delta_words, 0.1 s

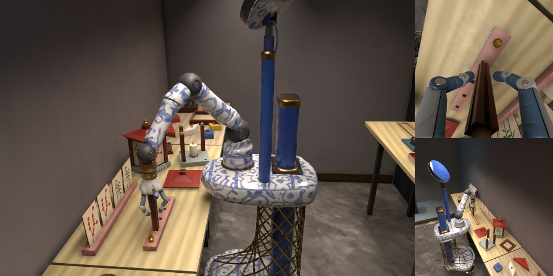R -246 797 1176, 1 100 0, -99 1 12, 40, tips 0 -28 146, 24 14 147, -24 14 147. Base. Camera 920, -1 39 92, 100 3 0

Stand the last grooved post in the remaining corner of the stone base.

R down 3 tipaway 0 open 1i500500500m500500500 B500500500
